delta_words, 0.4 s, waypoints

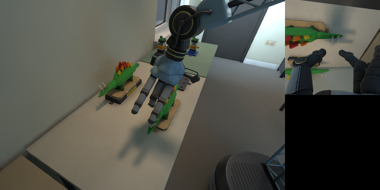R 62 361 446, -23 97 2, -43 -8 -90, 40, tips 0 -32 176, 30 125 157, 0 31 178, -30 125 157. Base. Camera 569, 2 61 79, 100 -2 0

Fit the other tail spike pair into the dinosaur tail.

R right 39 up 52 near 1 tipnear 1 cw 1 tipright 10 open 5t500498500i500499501m500503500r500500500
